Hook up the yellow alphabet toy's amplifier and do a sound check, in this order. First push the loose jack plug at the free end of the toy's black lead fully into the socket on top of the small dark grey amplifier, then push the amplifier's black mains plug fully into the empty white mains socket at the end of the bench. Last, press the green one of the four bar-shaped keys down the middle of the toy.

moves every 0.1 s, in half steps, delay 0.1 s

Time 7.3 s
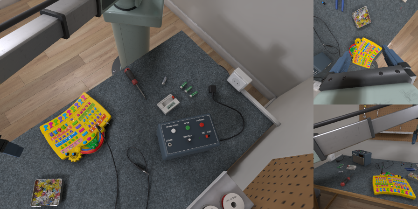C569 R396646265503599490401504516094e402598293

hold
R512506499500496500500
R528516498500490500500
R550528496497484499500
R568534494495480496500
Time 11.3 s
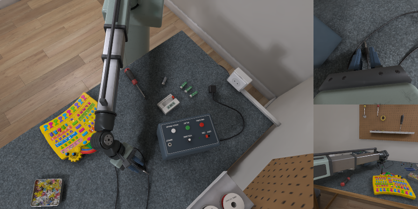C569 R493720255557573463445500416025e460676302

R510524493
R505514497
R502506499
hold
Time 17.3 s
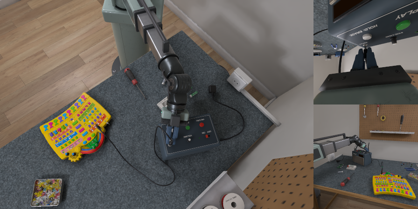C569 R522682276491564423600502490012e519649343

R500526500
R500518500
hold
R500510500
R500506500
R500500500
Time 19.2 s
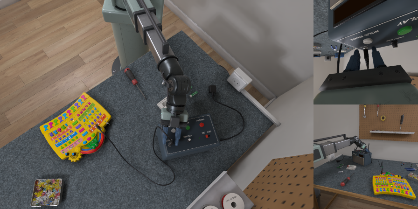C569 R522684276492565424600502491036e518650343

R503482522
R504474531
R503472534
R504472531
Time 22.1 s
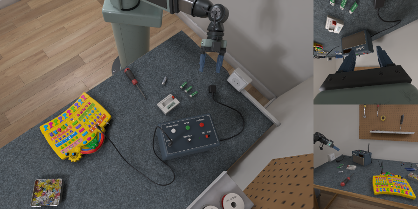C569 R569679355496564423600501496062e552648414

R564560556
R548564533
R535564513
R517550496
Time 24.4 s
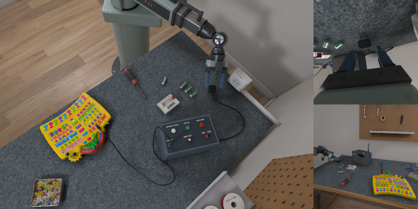C569 R584715351500566425600500499062e564676410

R501512490
hold
hold
R500500500500498500460
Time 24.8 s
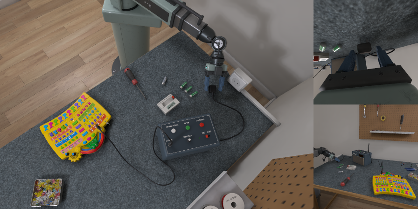C569 R584718349500566425600500499062e564678408

R500500500500498500460
R500500500500500500460
hold
R500500500500500500460
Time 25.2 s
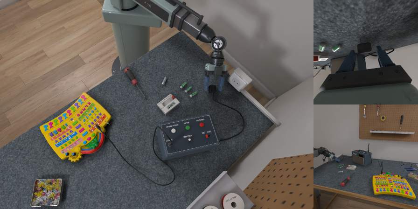C569 R584718349501566425600500500062e564678408

R500500500500500500460
R500500500500500500460
hold
hold
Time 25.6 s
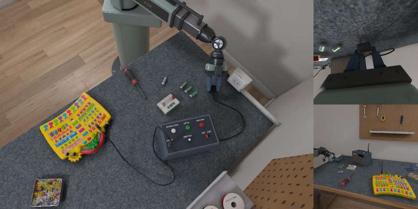C569 R584718349500566425600500500035e564678408

hold
R502480499501500497500
R505464497502500492500
R510464493503498476500
R516476492504496459500
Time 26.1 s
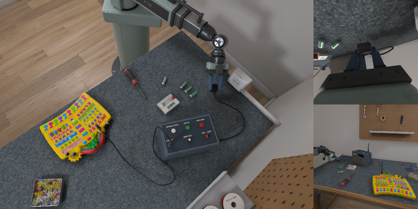C569 R585713349503567426600495500035e564675408

R518486491509496448500
R519494492517496443500
R519498492524496446500
R519500492530496447500
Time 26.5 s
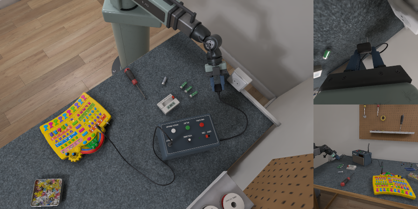C569 R588711347526567431593464501035e554672404

R520502494536498450500
R518504495542498455500
R518504498547498462500
R516506499552498466500
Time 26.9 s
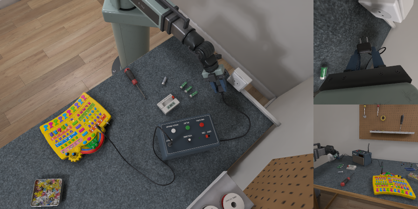C569 R592711346554569452573433486035e546672395

R517506501554498474500
R517508501559498480500
R516506502559500487500
R514506503562500495500
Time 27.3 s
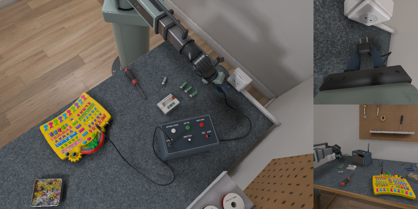C569 R596713346567572481561432459035e543671379

R512508504563502504500
R513508506561502512500
R514508510557504520500
R512506511553506525500
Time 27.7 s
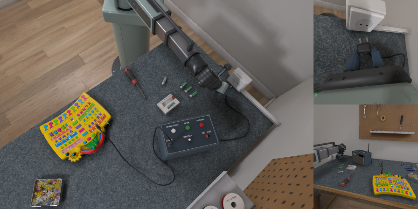C569 R598714347563577512562459433035e547671363

R511506512543506529500
R512506511534506530500
R513506513523504523500
R516504513515502516500
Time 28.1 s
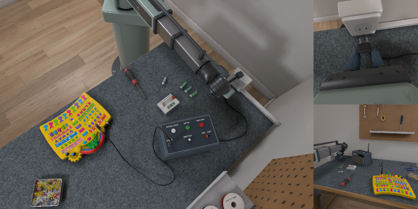C569 R601715349548582532564493423035e558669352

R513504513
R513504508
R507502507
R505502504
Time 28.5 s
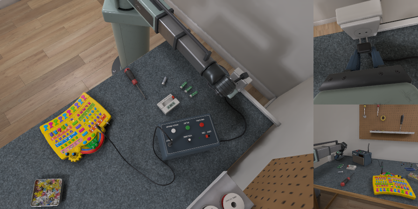C569 R603716351544582536563500423035e563669351

hold
hold
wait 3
R505500504503500501500
R509500506
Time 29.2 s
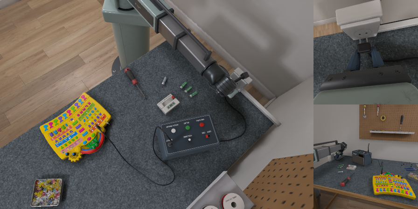C569 R604716352544582536563500423035e564669351

R512500507504502499500
R512502507
R510502508
R510500508
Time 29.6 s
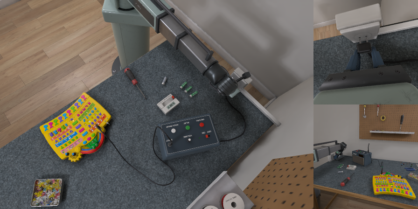C569 R606716353544582537563501422035e565669352

R510500508
R511502509
R514502510
R517502515
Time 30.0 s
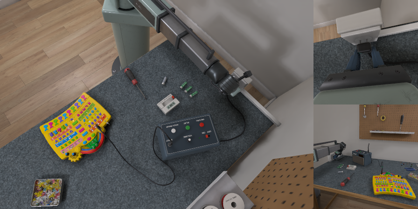C569 R607716354544582537563501422035e567669353

R521502517
R521502517
R525502519
R527502523
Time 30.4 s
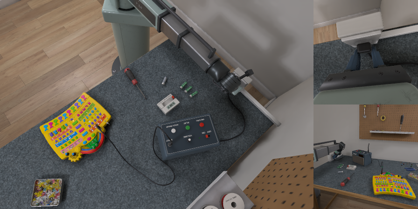C569 R609716356544582536563501422035e568669355

hold
hold
R515502512
R507502507
R501502502
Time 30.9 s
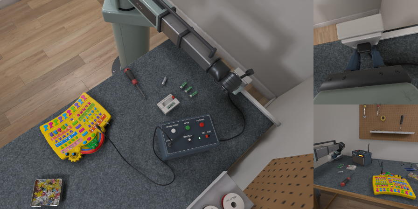C569 R610716356544582536563501422035e569669355

R496502498
hold
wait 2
R499500498501500502510
R500500500501500502523
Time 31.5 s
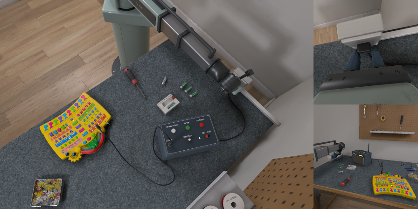C569 R610716356545582537563501422035e569670355

hold
hold
hold
hold
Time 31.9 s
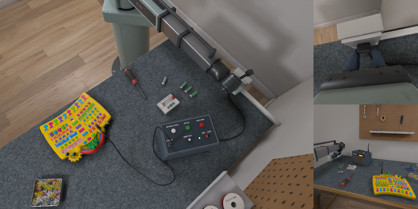C569 R610716356544582537563501422043e569669355

hold
R499498498
R490482492
R480464484
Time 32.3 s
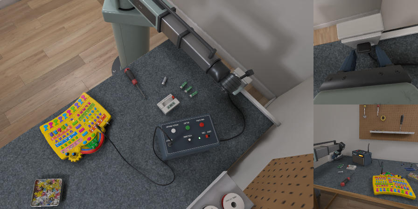C569 R609716356544582537563502422058e569669354

R475456481
R478460481
R488476489
R495492496
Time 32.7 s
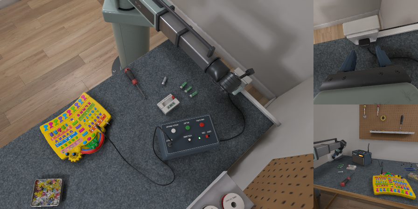C569 R605708352544582537563502422058e565662351

hold
hold
R489486495
R476468489
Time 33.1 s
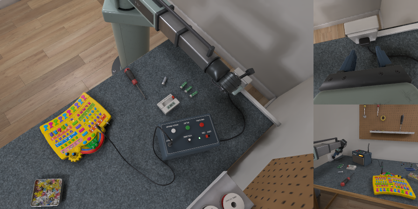C569 R604707352544582537563502422058e565661351

R454456485499502498500
R433452482501504497500
R413456481502508496500
R402460483504512495460
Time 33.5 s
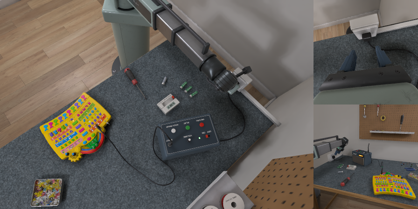C569 R598700349545582537562501422058e556655349

R397468486506516494460
R395474486506518494460
R396478488506522491500
R395480486505526489460
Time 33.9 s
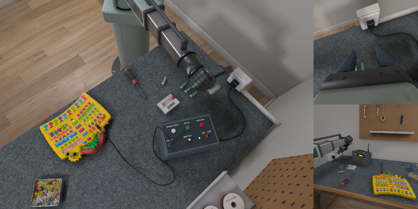C569 R574692345553578534553501415056e533650348

R396482488505528489460
R392484485503528491462
R393486487503528491500
R393488487503528491500
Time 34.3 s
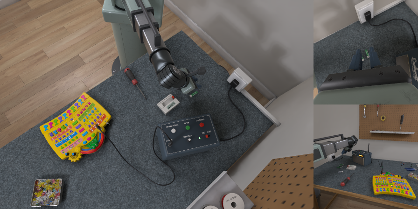C569 R552688342564572525535501406020e508650352

R394490489502528492500
R390492486502528492500
R389492488500528493500
R390494486500528493500
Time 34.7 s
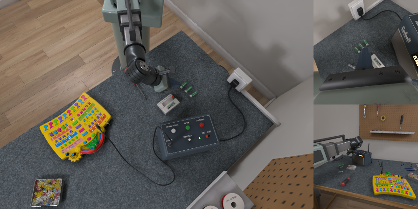C569 R530685340573567512516501401000e484651357

R393494487500526493500
R390496486501528494500
R389496488499528496500
R389498488499528496500
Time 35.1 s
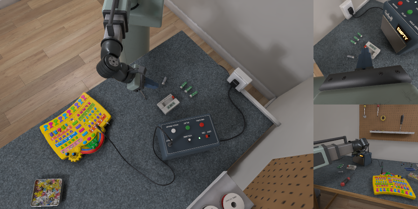C569 R506684337577563497496501400000e463652363

R385498485499528496500
R387500486498528497500
R390500486498528497500
R389502485498528497500
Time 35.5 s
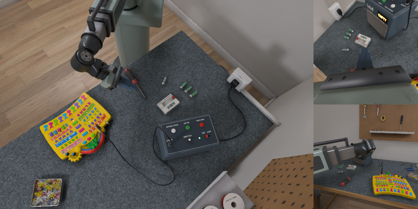C569 R483683334577561481476501403000e443653369

R386502484499528498500
R385504485499530498500
R385506485499530498500
R389508485499528498500
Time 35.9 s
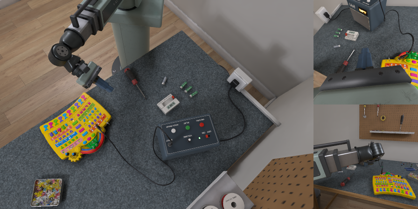C569 R459684331573558465456501410000e426654374

R388508483498528501500
R385510483498526501500
R385514483500524500500
R387518481500520500500
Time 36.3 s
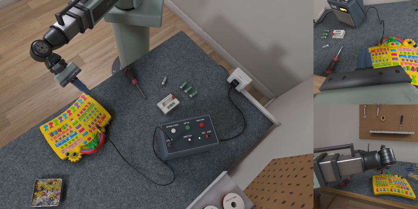C569 R438685328566558452441500419000e409656378

R393524480500516500500
R398530476500514500500
R411538475499510503500
R436542475
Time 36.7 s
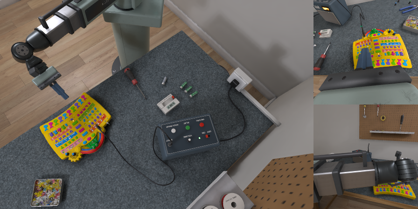C569 R412690323559557443430501429000e393660377

R467540479501502502500
R485538481
R499528488
R502516492
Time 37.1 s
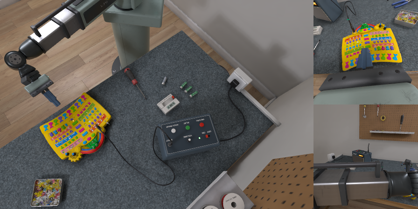C569 R404699318557558441428500430000e385667372

R502508496
hold
R502502499
hold
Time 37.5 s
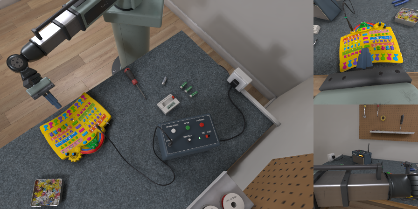C569 R404701317557558441428500430000e386668371

hold
hold
R511510488
R524520475
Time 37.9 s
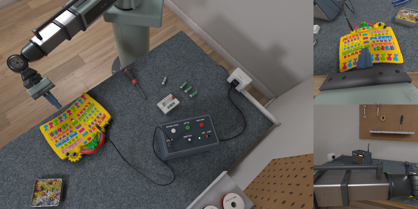C569 R404701317557558441428500430000e386668371

R535530462499500498500
R541536456
R541542454
R537542458
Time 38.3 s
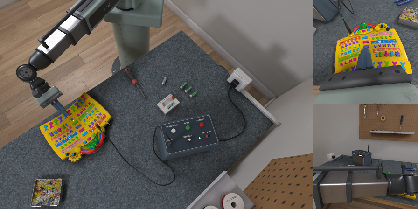C569 R412708309557557441428500430000e391674365

R526542473
R511538488
R502528496
R502518499
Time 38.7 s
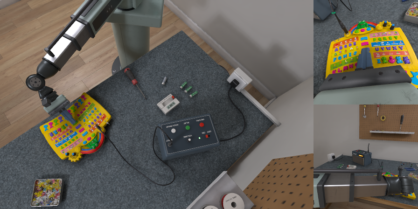C569 R416716304557557441428500430000e395681360

R500510500
hold
R500508500
hold
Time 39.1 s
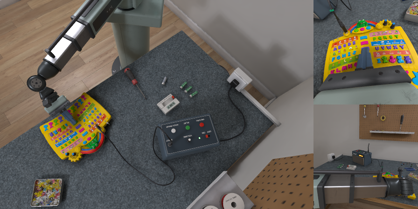C569 R416717304558556441428500430000e395683360

R500504500
R500490500
R500470500501500502540
R498446504500500500540
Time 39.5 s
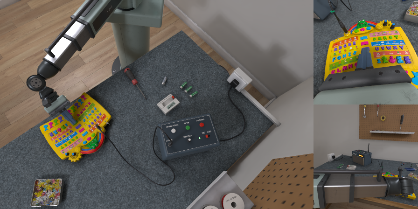C569 R416716304557557441428500430000e395682360

R491428511500500500540
R480418520500500500540
R474418527500500500540
R473426528500500500540
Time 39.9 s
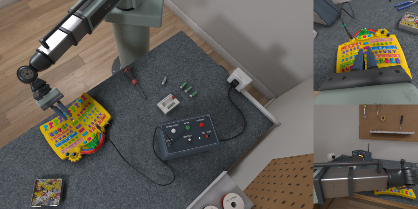C569 R414703306557557441428500430012e394671362

R476442525500500500540
R480456520500500500540
R486468514499500498540
R492478510499500498540
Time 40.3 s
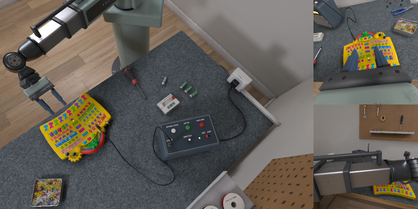C569 R409689312557557441428500431052e390659366

R494486506500500500537
R497492502
hold
hold
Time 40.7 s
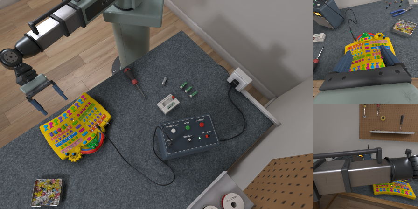C569 R408686313557557441428500431088e389656368

hold
hold
hold
hold
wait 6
